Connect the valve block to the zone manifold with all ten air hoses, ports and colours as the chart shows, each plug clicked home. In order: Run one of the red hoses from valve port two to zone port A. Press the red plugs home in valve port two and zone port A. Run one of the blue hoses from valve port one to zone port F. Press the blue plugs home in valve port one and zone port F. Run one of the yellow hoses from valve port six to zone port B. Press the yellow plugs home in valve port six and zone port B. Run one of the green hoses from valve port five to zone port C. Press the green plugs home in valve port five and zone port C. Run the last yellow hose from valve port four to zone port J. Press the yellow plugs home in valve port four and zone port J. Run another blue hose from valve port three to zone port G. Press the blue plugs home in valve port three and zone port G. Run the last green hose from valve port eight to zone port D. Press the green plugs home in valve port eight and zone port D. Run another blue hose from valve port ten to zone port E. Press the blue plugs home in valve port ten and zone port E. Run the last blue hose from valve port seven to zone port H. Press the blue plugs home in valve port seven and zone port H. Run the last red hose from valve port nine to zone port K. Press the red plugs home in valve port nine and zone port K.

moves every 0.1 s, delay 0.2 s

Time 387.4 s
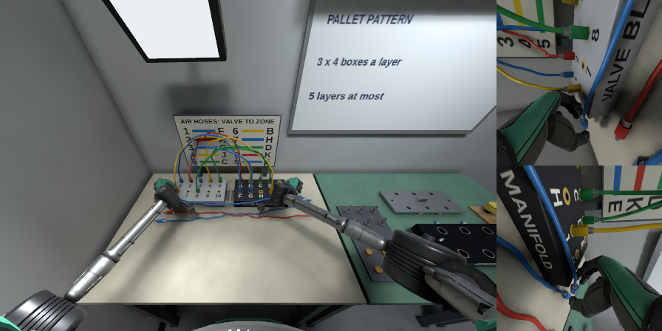C541 R556641366571570506492500600031t515524624i524570625m506569625r490541566l479539559e581582280 L407640364426567507490500400030t515476624i524430625m507430625r490460566l479461560e414593257 E500540

L501501500500500501500
Li500501500
hold
Rt500502500i500497500m500498500 Lt500497500i500505499m500502500
Rt500505500i500495500m500496500 Lt500495500i500507499m500504500
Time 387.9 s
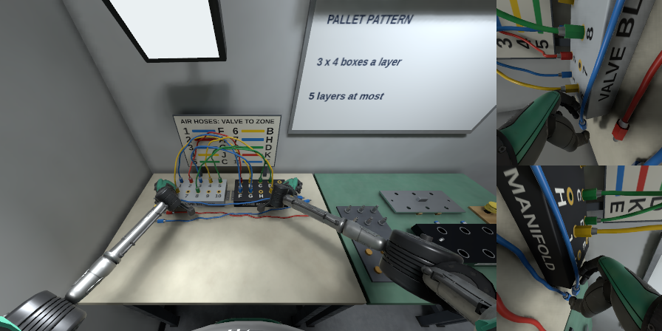C541 R556641366571570506492500600031t515524624i524570625m506569625r490541566l479539559e581582280 L407640364426567508490501400030t515476624i524431626m507430625r490460566l479461560e414594257 E500540

Rm500496500 Li500506500m500504500
Rt500504500i500495500m500496500 Lt500496500i500504500m500505500
Rt500504500i500495500m500496500 Lt500496500i500504500m500505500
Rt500504500i500495500m500496500 Lt500496500i500505500m500505500
Rt500504500i500495500m500496500 Lt500496500i500505500m500505500
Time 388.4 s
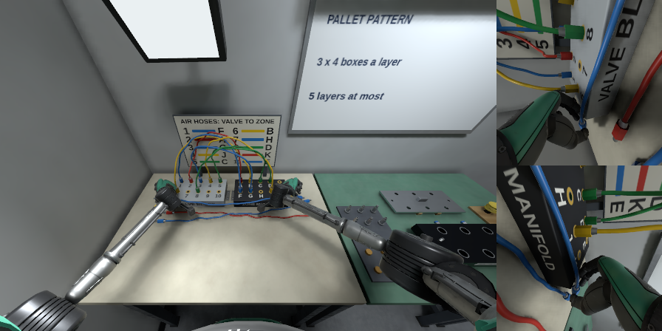C541 R556641366571570506492500600019t515530624i524563625m506564625r490541566l479539559e581582280 L407641364426567508490501400017t515470624i524438625m507436625r490460566l479461560e414594257 E500540

Rt500504500i500495500m500495500 Lt500496500i500505500m500505500
Rt500504500i500495500 Lt500501500i500501500m500505500
Rt500499500i499500500m500495500 Lt500501500m500505500
Rm500495500 Lt500497499i499503499m500501500
Rt500503499i499497499m501500500 Lt500492498i499505499m500501499l500500499
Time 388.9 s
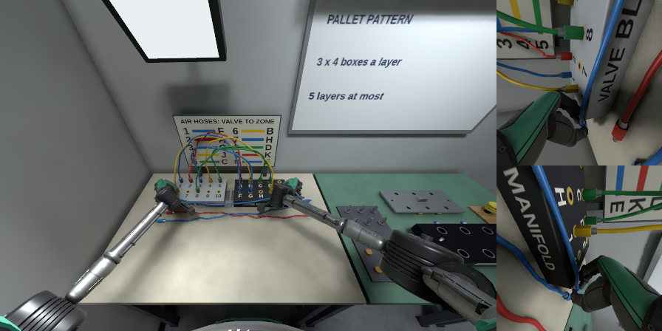C541 R556641366571570506492500600011t515532625i524558626m506558625r490541566l479539559e581582280 L407641364426567508490501400011t515469625i524442626m507443626r490460566l479461560e414594257 E500540

Rt501509498i500494499m500500499 Lt501488497i499507498m499502498r500500497l500500497
Rt501512497i500493498m500499498r500500497l500500497 Lt501487497i499507498m499504498l501500497
Rt501508498i499495498 Lr500500497
Rt502508498m500497499l501500497 Lr500500497l501499497
Ri498494498r500500497l501501498 Lt502489496i498508497m500505498
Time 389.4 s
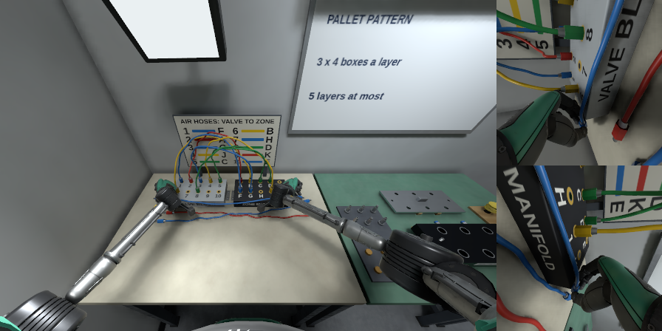C541 R556641366571570506492500600008t514534624i525557626m506557625r490541563l479539557e581582280 L407641364426567508490501400007t514465624i524442626m506444625r490460563l479461557e414594257 E500540

R500500500l501501498 Lr500500497
Rr500500497l500500498 Lr500500497l500500498
Rr500500497l500500498
Lt502488497r500499497l500500498
Re503497502
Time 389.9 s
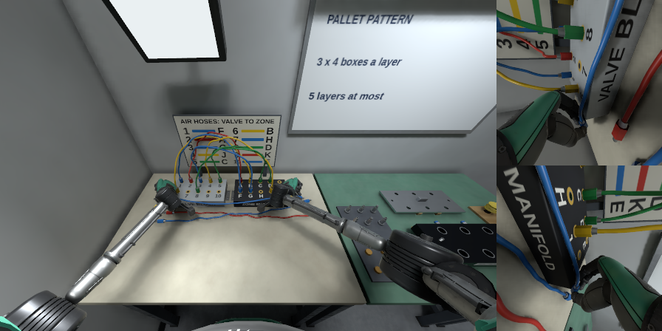C541 R556641366571570506492500600008t514534624i524558626m507556625r490541560l479540554e581582280 L407641364426567508490501401007t514465624i524443626m506444625r490460559l479460554e414594257 E500540

R499496500500499502500t502508498r499501499l500501499 L500496500499500498500
R499491501500499505500 L501490499499500495500r499499499l500499499
R497483500498499510500 L503480498499500491500
R497475500498499513500r500501499l500501499 L505474496499500487500
R496472499498499516500 L511472494498500484500r500499499l500499499
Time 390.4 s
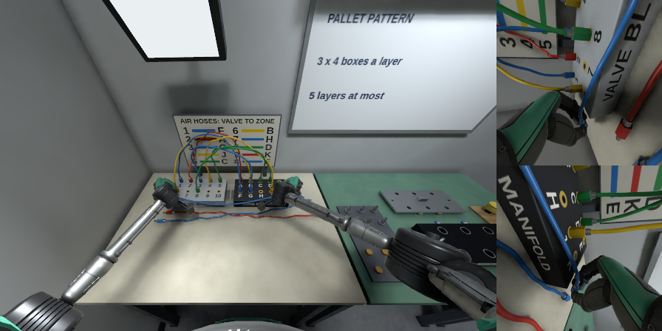C541 R555638366566575506490500600008t515534624i524558626m507556625r490541558l478541553e585580279 L408637364431572507490500401007t514465624i524443626m506444625r490458557l478459552e412593256 E500540

R495474499497499518500t502509498i498492498r500501499 L518474492498499482500
R495479499497498518500t502508498 L525478492498499481500
R495482499497498518500 L531483492498500481500
R495484498497498518500i499493497 L534485491498500481500
R494484499497498518500 L535486491498500481500
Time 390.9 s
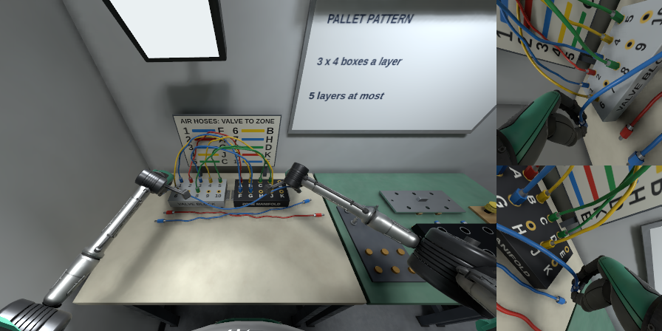C541 R551626365537593503487502599008t515534624i524558626m507556625r490542557l478542552e594577276 L421625360460591505490501401007t513465624i524443626m506444625r490458556l478458551e411593254 E500540

R494486498497498518500 L535487491498499481500
R494487498497498518500 L535488492498499481500
R494490500497498518500e509495495 L536491494498500481500
R493494502497498518500 L537495498498500482500
R492499504497498518500t503509498i498493498 L538500501498500482500
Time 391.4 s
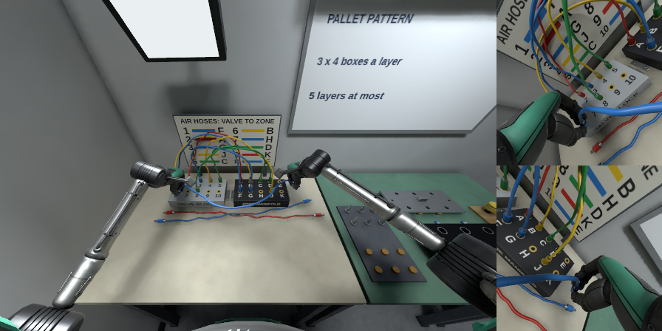C541 R547620365509600500483502598008t515534624i525557626m507556625r490542557l478542552e599576273 L439619356489599502491501400007t513465624i524443626m506444625r490458556l478458551e416596254 E500540

R491505505497499518500 L540505504498500481500
R491507507497499517500t503508498 L540507506498500481500
R491507508498498517500 L539507508498500482500
R492506514498498515500 L532507511498500484500
R494506521498499513500 L524506516499499487500
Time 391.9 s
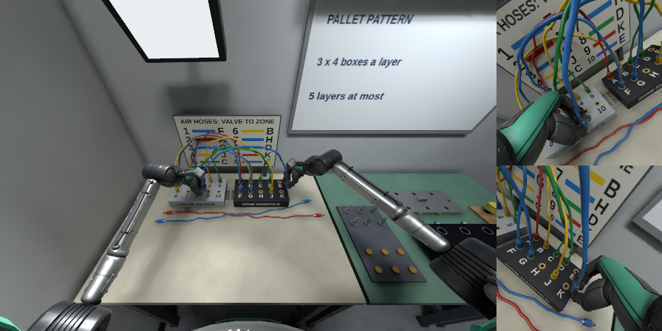C541 R541622367478597494479501598008t515534625i524558626m507556625r490542557l478542552e598577272 L461622357522598497491500400007t513465624i524443626m506444625r490458556l478458551e427599256 E500540

R496505530499500510500 L514505522500499490500
R498505536500500506500t503510497i498491497r500501499 L506506525500500493500
R499508533500500504500t503511497l500500499 L501509523500500496500e502492518
R499512525500500502500 L501512518500500497500e495492514
R499513514 L500512511e494495509
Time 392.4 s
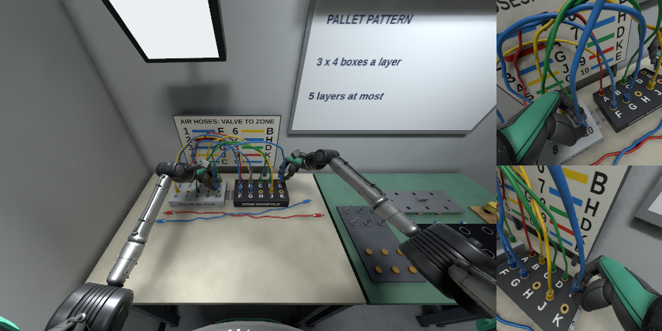C541 R539625382462592491478500597007t515534625i524558626m507556625r490543556l478542551e587576282 L469625368537593496491499400007t513465624i524443626m506444625r490458556l478458551e432597264 E500540

R499510506 L500510505
L500507501
R500501500
R500500500
Rt504511497i498490496
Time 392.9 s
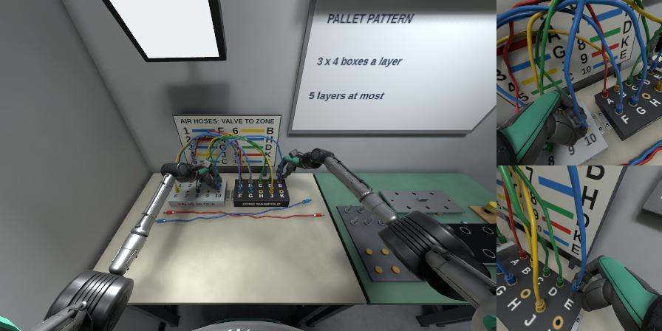C541 R539629386462592491478500597007t515535625i524558626m507556625r490543556l478542551e582575285 L469629371539592496491500400007t513465624i524443626m506444625r490458556l478458551e431595267 E500540

hold
hold
hold
hold
hold
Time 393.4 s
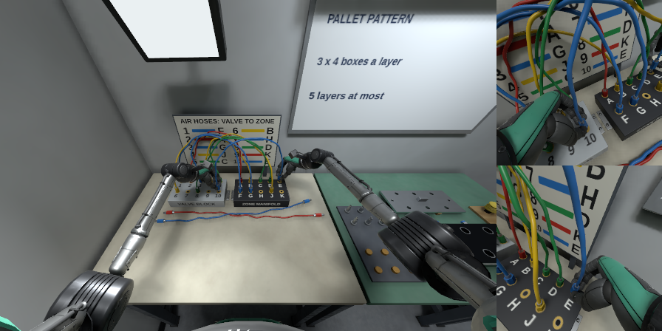C541 R539629386462592492478500597007t515534625i525557626m507556625r490543556l478542551e582575285 L469629371538592496491500400007t513465624i524443626m506444625r490458556l478458551e431595267 E500540

hold
hold
hold
hold
R501501501498500497500 L501500500500500502500
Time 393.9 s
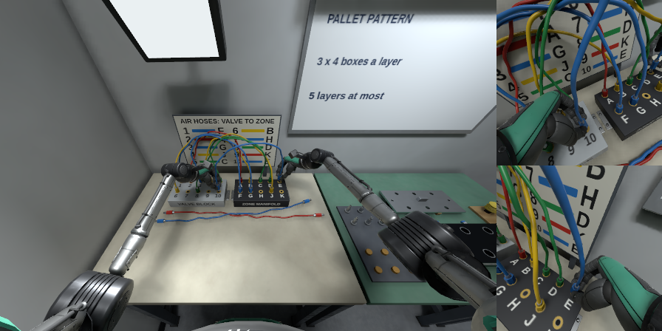C541 R539629386462592492478500597007t515534625i525557626m507556625r490543556l478542551e582575285 L469629371538592496491500400007t513465624i524443626m506444625r490458556l478458551e431595267 E500540

R502502502497500495500 L501500500500500504500
R502502502498500496500 L501501500
R501504501 L500503501499500501500
R500505500 L500504500
R500505500 L500504500
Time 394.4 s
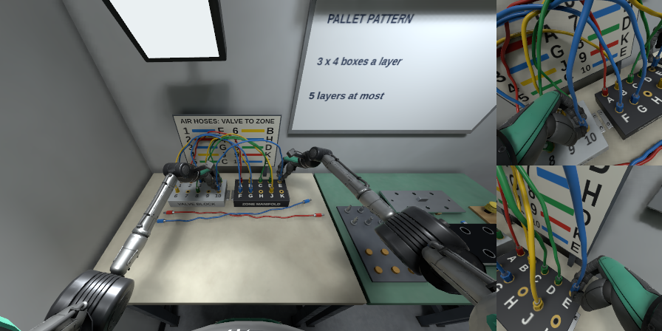C541 R539630387467594489478504597007t515534625i525557626m507556625r490543556l478542551e580574287 L469630371535594496491499400007t513465624i524443626m506444625r490458556l478458551e431595267 E500540

R500504500 L500505500500500500500
R500503500 L500504500
L500503499
hold
hold
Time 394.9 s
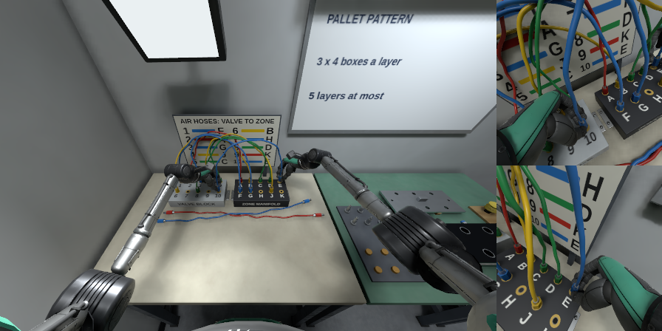C541 R540632387466594489478503597007t515534625i525557626m507556625r490543556l478542551e579574288 L469631372534594496491499400007t513465624i524443626m506444625r490458556l478458551e431595267 E500540

hold
hold
hold
hold
hold
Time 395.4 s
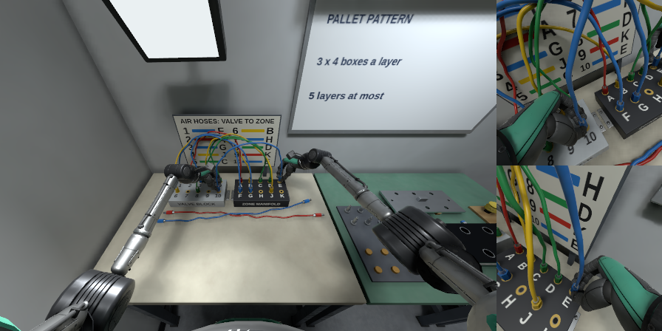C541 R539632387467594489478503597007t515534625i525557626m507556625r490543556l478542551e579574287 L469631372534594496491499400007t513465624i524443626m506444625r490458556l478458551e431595267 E500540

R500504500499500501500 L501504500499500500500
R500506501498500502500t504515495i497488496m500497499 L501507500498500500500t503485495i498510497m500506497
R500508501t504516494i497488495 L500509500t503484495r500499500
R500509500 L500510500m500507497
Ri496487495
